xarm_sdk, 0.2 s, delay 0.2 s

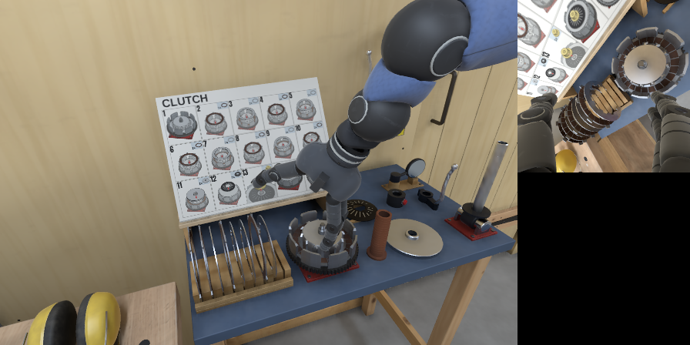R 841 -4 180, 48 21 -85, -70 -49 -52, 152, tips 0 -92 177, 15 91 178, -15 91 178. Base. Camera 438 233 535, 80 -33 -50, -41 -91 -6
arm.set_servo_cartesian([841.4, -4.0, 180.1, -148.8, -5.5, -58.0])
arm.set_gripper_position(850)
arm.move_thumb(0.0, -92.0, 176.6)
arm.move_index(15.2, 90.7, 178.0)
arm.move_middle(-15.2, 90.8, 178.0)
base.move(0.0, 0.0, 0.0)

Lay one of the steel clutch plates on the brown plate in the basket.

arm.set_servo_cartesian([841.5, 39.4, 156.4, -151.0, 23.4, -76.8])
arm.move_index(15.2, 90.4, 178.2)
arm.move_middle(-15.2, 90.7, 178.1)
